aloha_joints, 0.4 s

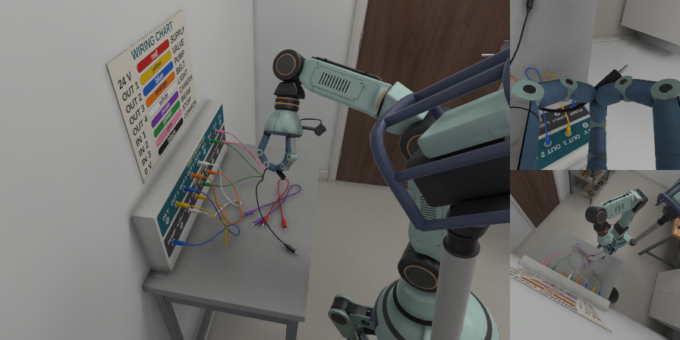R joints 11 -4 77 36 107 -86, 373 78 295, -12 56 -82, 17 82 54, 3, tips 0 -8 132, 8 5 128, -6 8 133. Torso joints 89. Base. Camera 131 664 829, 35 -68 -64, -89 -45 -2
[0.192, -0.066, 1.338, 0.631, 1.861, -1.510, 0.02, 0.000, -0.008, 0.132, 0.008, 0.005, 0.128, -0.006, 0.008, 0.133, 0.089, 0.000, 0.000, 0.000]

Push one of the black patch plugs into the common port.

[0.341, -0.134, 1.378, 0.985, 1.841, -1.120, 0.00, 0.000, -0.002, 0.128, 0.006, 0.004, 0.128, 0.002, -0.001, 0.126, 0.089, 0.000, 0.000, 0.000]
